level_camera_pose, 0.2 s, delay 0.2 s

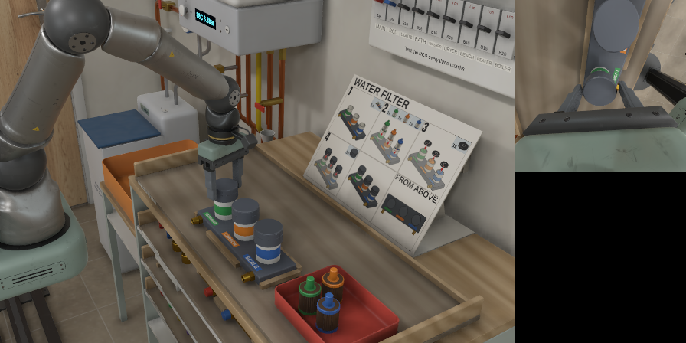R -73 647 1142, 0 100 0, -68 0 -73, 68. Camera 752, 0 47 88, 100 0 0
R482662535500600500432500427068

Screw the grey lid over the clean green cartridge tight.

R482662535500600500433500426048
